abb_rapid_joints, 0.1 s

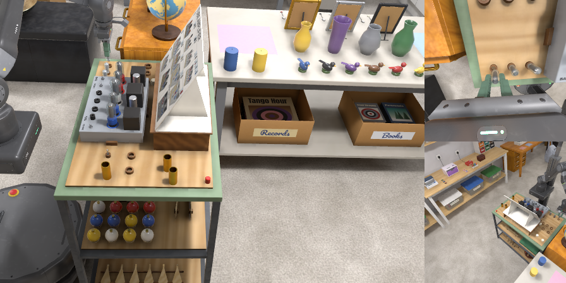R joints -62 47 75 0 59 61, 381 466 86, 0 0 -100, 2 -100 0, 19. Torso joints 429. Base. Camera 713 -1134 1068, 7 73 -68, 100 -3 7
MoveAbsJ [-62.0,46.6,74.7,0.1,58.7,61.0], vmax, fine, tool0;
g_MoveTo 18.6;
Set_torso [428.8];
Set_base [0.0,0.0,0.0];

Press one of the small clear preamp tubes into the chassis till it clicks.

MoveAbsJ [-60.4,41.3,78.2,0.1,60.5,59.4], vmax, fine, tool0;
g_MoveTo 7.8;
